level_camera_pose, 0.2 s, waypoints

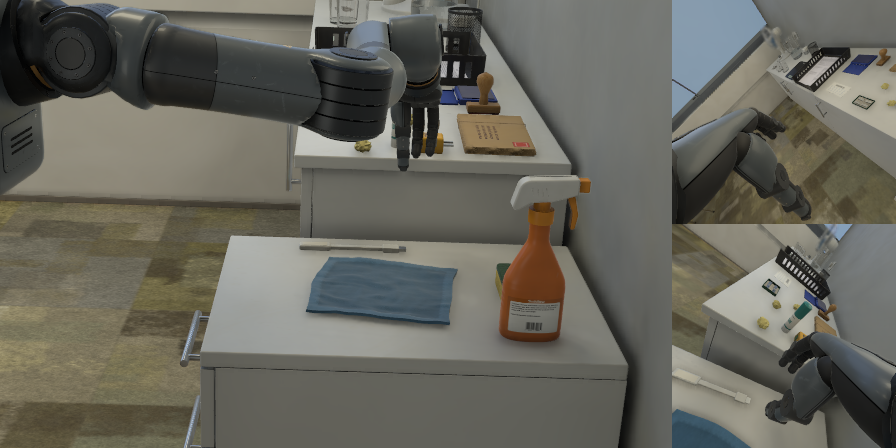R 124 490 1648, 0 100 0, 18 0 98, 56, tips 17 11 124, 27 83 125, 6 83 125, -16 83 121. L -308 154 1785, 0 100 0, -17 0 -99, 96, tips 17 13 122, 29 -106 123, 6 -107 125, -18 -107 121. Camera 654, 1 35 94, 100 -3 0
R531623662500600500518500598056t500500500i500500500m500500500r500500500 L423538696500600500483500401096t500500500i500500500m500500500r500500500

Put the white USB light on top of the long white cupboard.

R520630660499600500521500598056t500501500
